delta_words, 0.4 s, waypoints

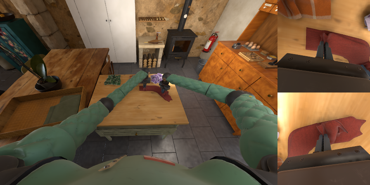R 261 801 671, 0 100 0, 58 0 -81, 3. L 65 800 747, 1 100 0, 100 -1 1, 4. Base. Head 0 50. Camera 1608, 0 77 64, 100 0 0

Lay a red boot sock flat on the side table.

R left 1 down 8 near 1 tipaway 0 close 3 L left 3 down 9 away 1 tipaway 0 open 2 B500500500
